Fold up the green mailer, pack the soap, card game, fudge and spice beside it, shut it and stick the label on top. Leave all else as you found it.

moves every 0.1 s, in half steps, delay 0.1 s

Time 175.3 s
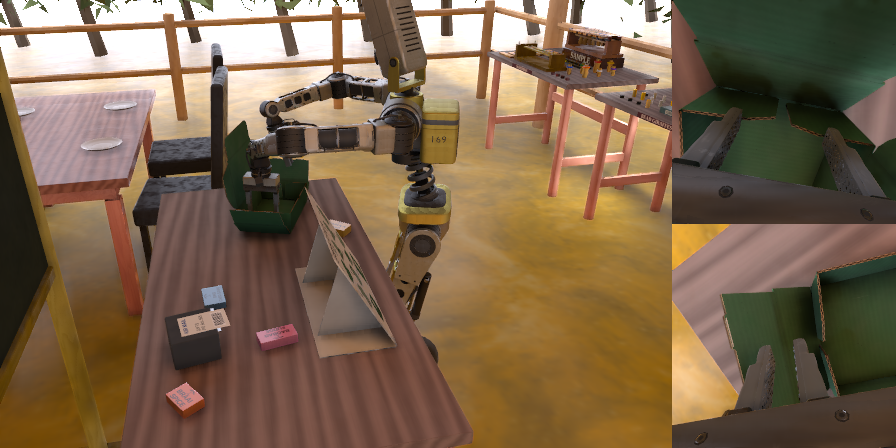C526 R454691768526596496484500401020e503627803 L437705689499600501402499518078e468624629

R501504602506500530500
R504536588504500524500
R504560566503500520500
R502566532
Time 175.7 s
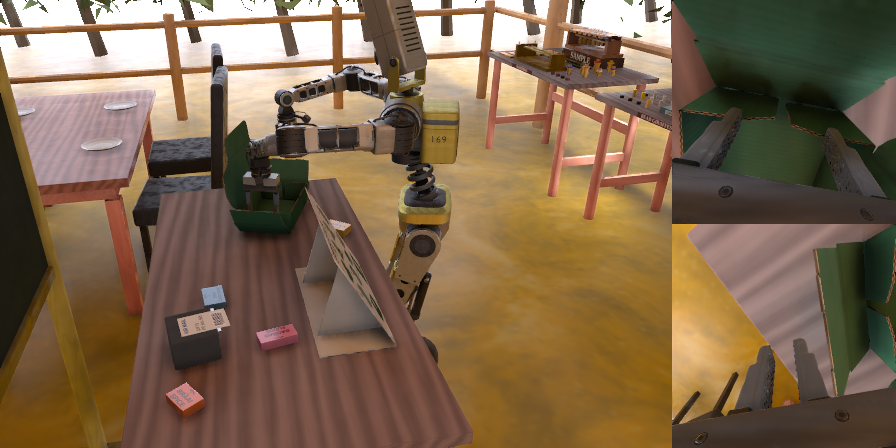C526 R454692790505600499484499401020e518625816 L437705689499600501402499518078e468624629

R498556498
R489526457498500502500
R485492427492500503500
R485466421488500503500e477490485
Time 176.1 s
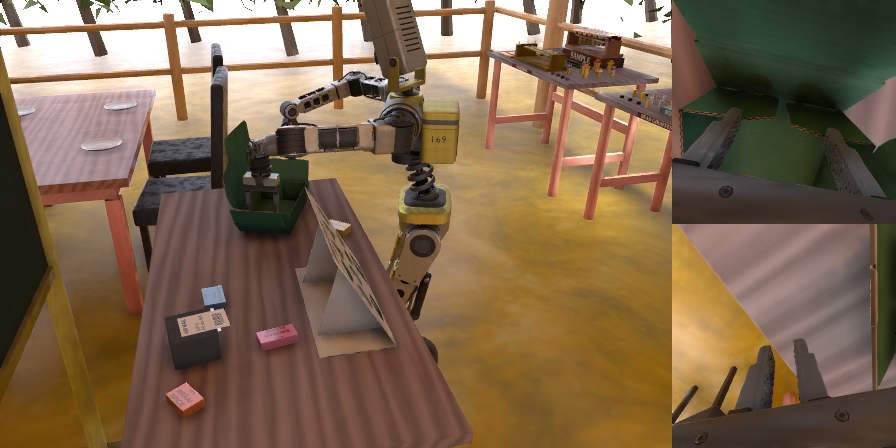C526 R454702790500600499484499401020e519630816 L437705689499600501402499518078e468624629

R487458429484500501510e483486489
R486460433480500503500e489492493
R486470433476500504522e489500493
R488486435476500504500e489502493
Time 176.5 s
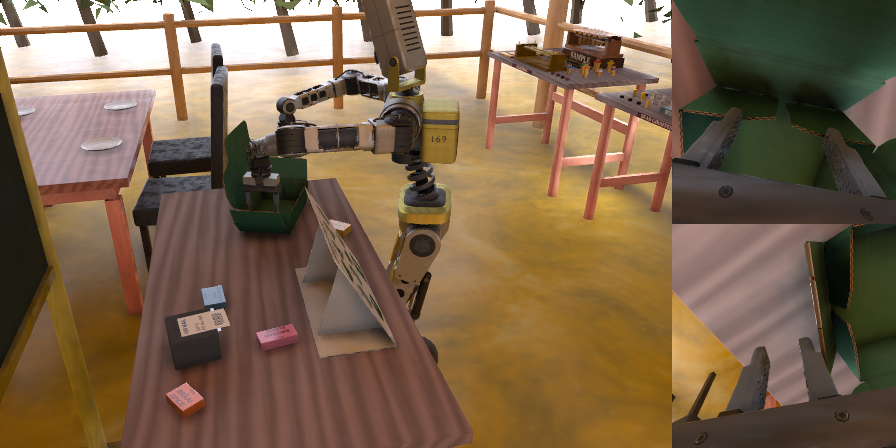C526 R451693772497599485484485402043e515628813 L437705689499600501402499518078e468624629

R488498439476500504512e494512494
R488510443476500504500
R488522447474500504500
R491538449476500504500
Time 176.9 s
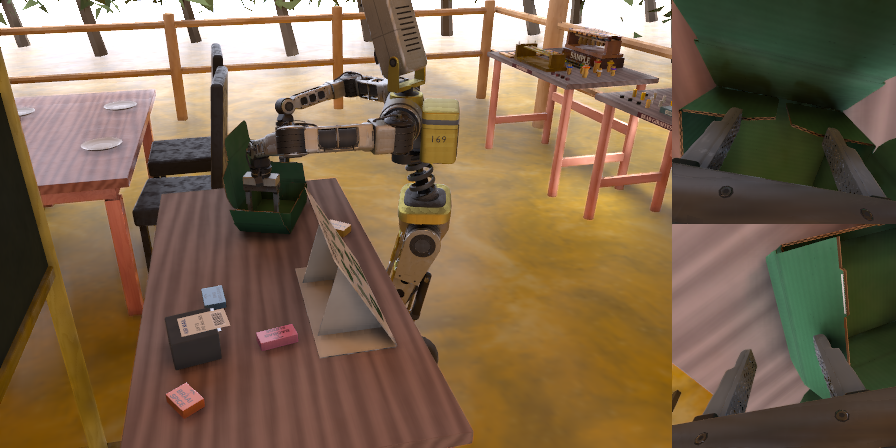C526 R449693760495595470484470406056e513630812 L437705689499600501402499518078e468624629

R491552452482500505500
R494562464495500512500
R497564478507500522496
R499556490521500519500
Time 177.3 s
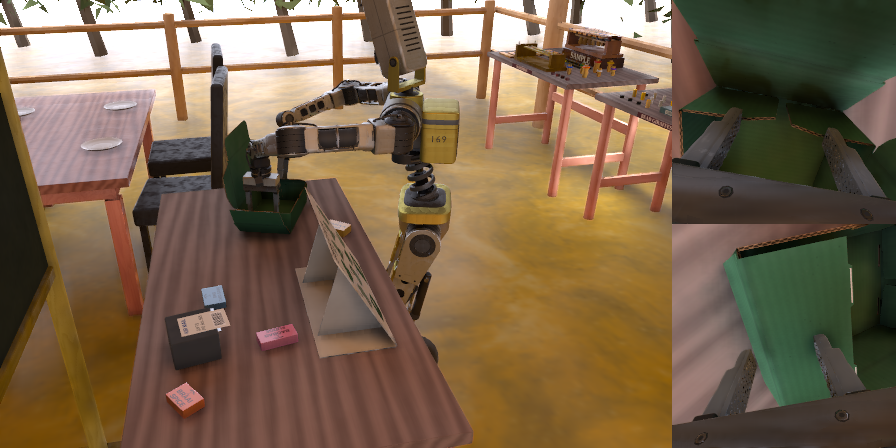C526 R447702750489590458487457411056e513638810 L437705689499600501402499518078e468624629

R502548498533502514494e483494487
R500544502537506512500e473486480
R500548504537506512494e470496474
R498548506537508512500
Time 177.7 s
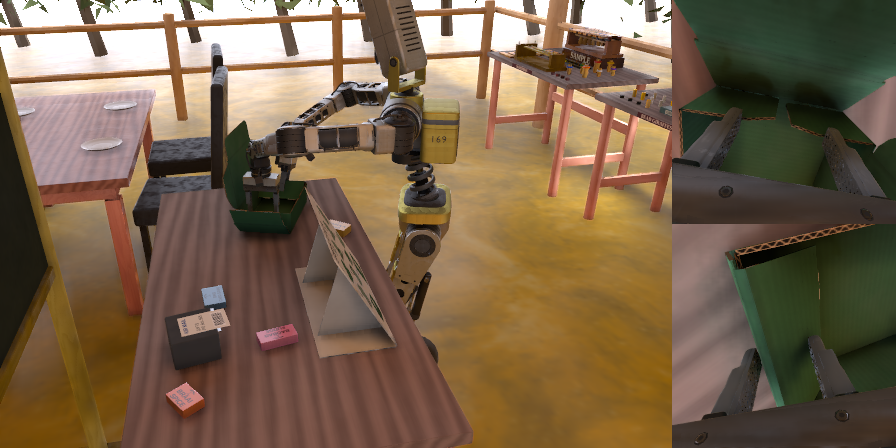C526 R447712749477595477489474404046e510637808 L437705689499600501402499518078e468624629

R498544504537510510500
R499530510536510504500
R499516516534510498460
R499504520524508498500
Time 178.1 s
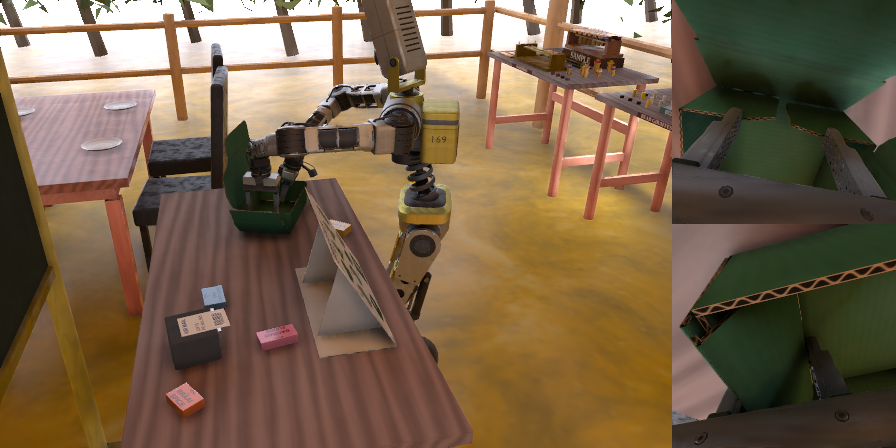C526 R447720750470595505484500401041e503639800 L437705689499600501402499518078e468624629

R501502514512504499500
R501508520
R499508520512504497500
R499508520506502500500
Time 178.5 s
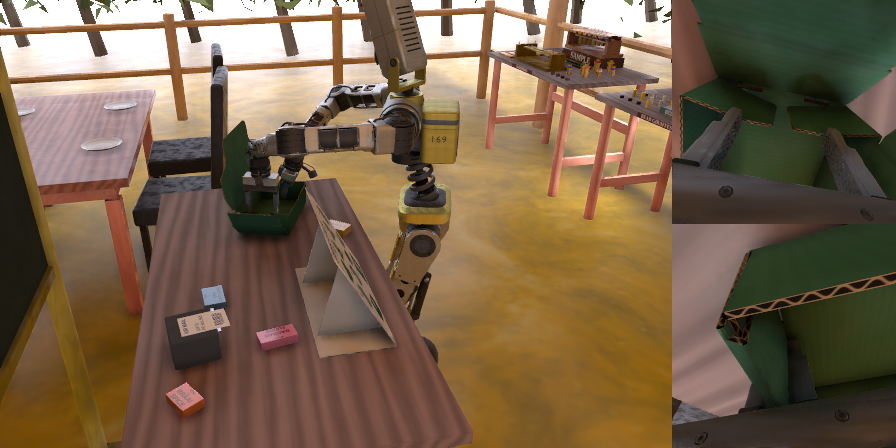C526 R448720751470595509483503402008e502639800 L437705689499600501402499517078e468624629

R501506518500500500500
R499502514500498500500
hold
R498500506
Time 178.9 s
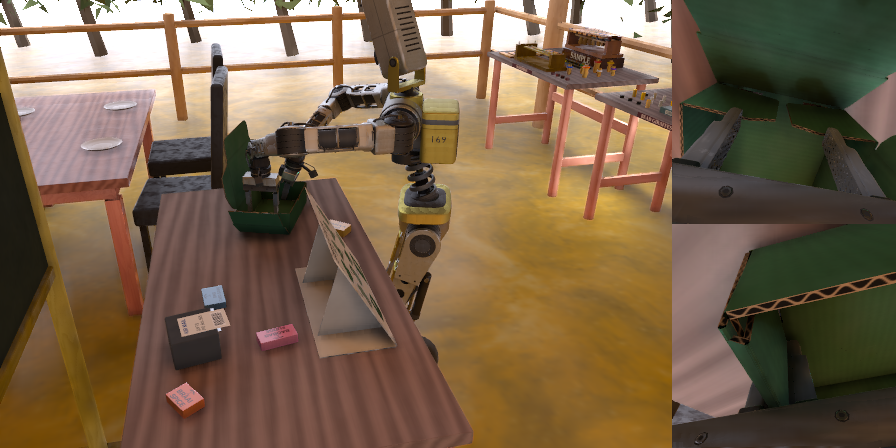C526 R448721753470595506483501401008e504639802 L437705689499600501402499517078e468624629

hold
L502512496498498498500
L504496496498484498500
L504476494500468498500
L501454486500450500500
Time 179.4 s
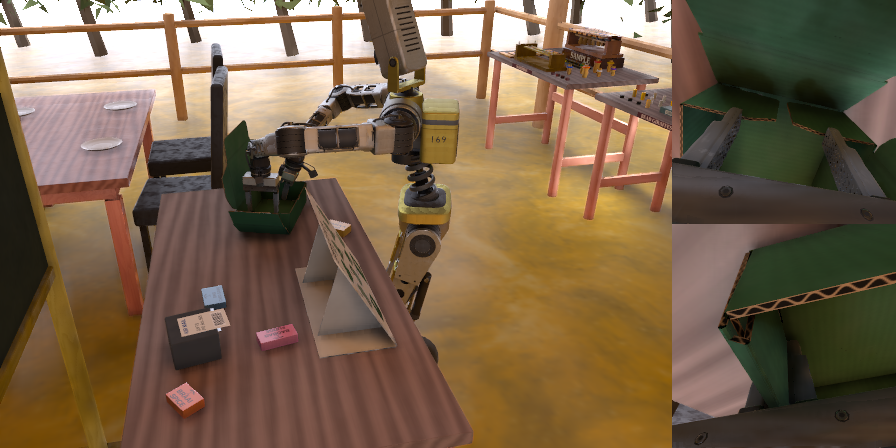C526 R448721753470595506484501401008e504639802 L437705689499600500401499513078e468624629

L498446468500438498460e510464469
L491452449500432498460e515466457
L486464435500432500460e519478449
L485470427500432500482e522482444
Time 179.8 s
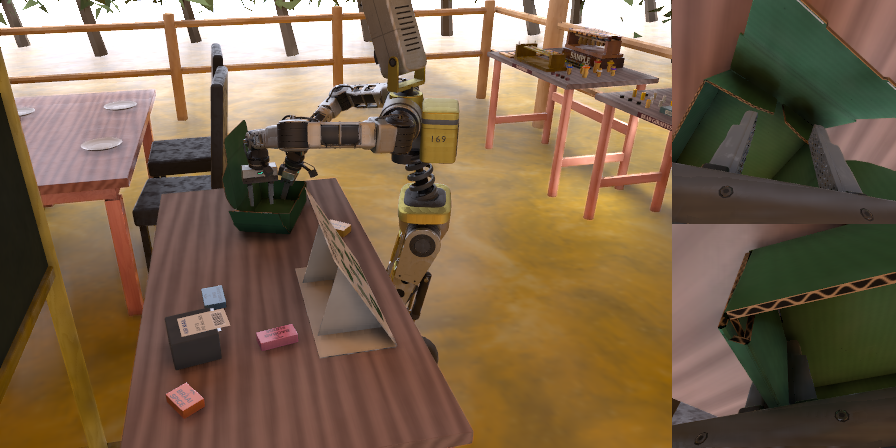C526 R448721753470595506484501401008e504639802 L436694682500600500405500470038e471617622

L485472425500430498500e525484446
L485480425500430498500e525490450
L485492425500432500500e525498452
L485506425500432500500e523500458
